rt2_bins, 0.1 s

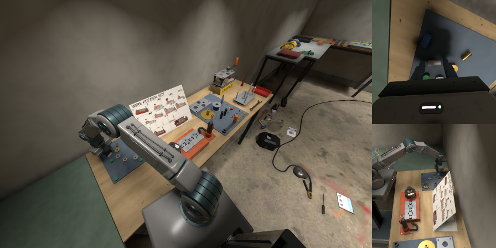R 614 318 26, 0 0 -100, 59 -80 0, 46. Base. Camera -9 108 765, 57 -36 -73, -54 -84 0

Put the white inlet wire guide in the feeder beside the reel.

0 128 128 128 128 128 128 211 128 128 128
